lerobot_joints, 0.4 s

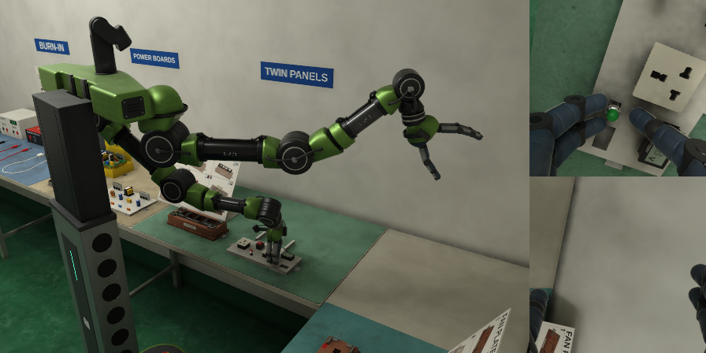R joints 50 82 49 0 -116 0, 597 -841 1366, 52 -63 -58, 37 -45 81, 126, tips 0 -75 146, 12 73 146, -12 74 147. L joints -61 43 45 -37 -88 -89, 436 -301 855, -4 -2 -100, 88 47 -5, 20, tips 0 19 146, 12 -18 146, -12 -17 146. Torso joints 639. Base. Camera -551 -1365 1831, 61 68 -41, 74 -67 -2
{"right_j1.pos": 50.2, "right_j2.pos": 81.5, "right_j3.pos": 49.1, "right_j4.pos": 0.0, "right_j5.pos": -116.0, "right_j6.pos": 0.1, "right_grip.pos": 100, "right_thumb_x.pos": 0.0, "right_thumb_y.pos": -74.8, "right_thumb_z.pos": 145.6, "right_index_x.pos": 11.5, "right_index_y.pos": 73.4, "right_index_z.pos": 146.3, "right_middle_x.pos": -11.5, "right_middle_y.pos": 73.7, "right_middle_z.pos": 146.7, "left_j1.pos": -61.2, "left_j2.pos": 43.3, "left_j3.pos": 44.7, "left_j4.pos": -37.3, "left_j5.pos": -88.0, "left_j6.pos": -89.2, "left_grip.pos": 16, "left_thumb_x.pos": 0.0, "left_thumb_y.pos": 19.2, "left_thumb_z.pos": 145.6, "left_index_x.pos": 11.5, "left_index_y.pos": -17.9, "left_index_z.pos": 146.4, "left_middle_x.pos": -11.5, "left_middle_y.pos": -17.2, "left_middle_z.pos": 146.2, "t1.pos": 639.1, "forward.pos": 0.0, "left.pos": 0.0, "turn_left.pos": 0.0}

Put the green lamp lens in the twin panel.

{"right_j1.pos": 50.2, "right_j2.pos": 81.5, "right_j3.pos": 49.2, "right_j4.pos": 0.0, "right_j5.pos": -116.0, "right_j6.pos": 0.1, "right_grip.pos": 100, "right_thumb_x.pos": 0.0, "right_thumb_y.pos": -74.8, "right_thumb_z.pos": 145.6, "right_index_x.pos": 11.5, "right_index_y.pos": 73.5, "right_index_z.pos": 146.2, "right_middle_x.pos": -11.5, "right_middle_y.pos": 73.6, "right_middle_z.pos": 146.8, "left_j1.pos": -61.3, "left_j2.pos": 42.9, "left_j3.pos": 45.1, "left_j4.pos": -37.3, "left_j5.pos": -88.0, "left_j6.pos": -89.1, "left_grip.pos": 16, "left_thumb_x.pos": 0.0, "left_thumb_y.pos": 19.5, "left_thumb_z.pos": 145.7, "left_index_x.pos": 11.5, "left_index_y.pos": -18.3, "left_index_z.pos": 146.5, "left_middle_x.pos": -11.5, "left_middle_y.pos": -17.6, "left_middle_z.pos": 146.3, "t1.pos": 639.1, "forward.pos": 0.0, "left.pos": 0.0, "turn_left.pos": 0.0}
